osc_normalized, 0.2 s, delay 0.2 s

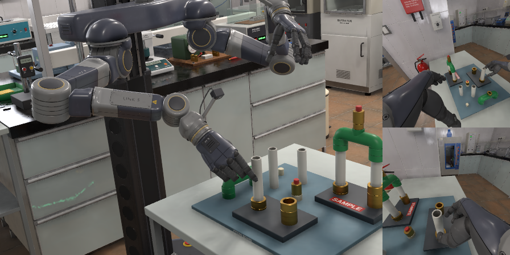R 567 -238 124, 38 49 -79, 81 -58 3, 26, tips 15 19 124, 16 75 125, 6 44 74, -10 41 66, -21 39 59. L 473 98 325, -1 -43 -90, -97 21 -9, 96, tips 15 12 123, 21 -106 124, 4 -106 125, -13 -107 122, -28 -104 102. Base. Camera 1197 -1114 629, -64 70 -33, 76 65 -10

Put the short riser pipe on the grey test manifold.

[0.012, 0.106, 0.195, -0.023, 0.009, 0.076, 0.47, 0.000, 0.000, 0.000, 0.000, 0.000, 0.000, 0.000, 0.000, 0.000, 0.000, 0.000, 0.000, 0.000, 0.000, 0.000, 0.000, 0.000, 0.000, 0.000, 0.000, 0.000, -1.00, 0.000, 0.000, 0.000, 0.000, 0.000, 0.000, 0.000, 0.000, 0.000, 0.000, 0.000, 0.000, 0.000, 0.000, 0.000, 0.000, 0.000, 0.000]
